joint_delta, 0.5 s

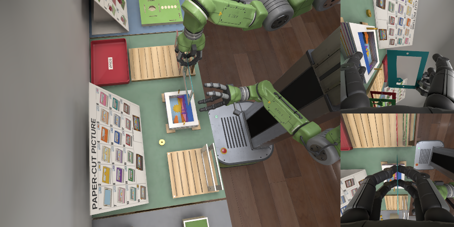R joints -11 -25 86 54 116 152 -53, 459 -123 231, 0 0 -100, -100 -1 0, 0, tips 19 -5 146, 18 6 146, -18 6 145, -18 -5 145. L joints -70 -21 3 93 62 84 82, 401 6 138, 100 1 -3, 3 0 100, 126, tips 18 84 141, 18 -82 142, -18 -82 141, -18 82 142. Torso joints 804. Base. Camera 621 342 941, -9 -34 -94, -99 13 5

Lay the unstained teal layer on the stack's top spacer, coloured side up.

R501500500499500500499500t500530480i500458467m500460470r500538471 L508563516463503490463500t500500500i500500500m500500500r500500500 B500500500
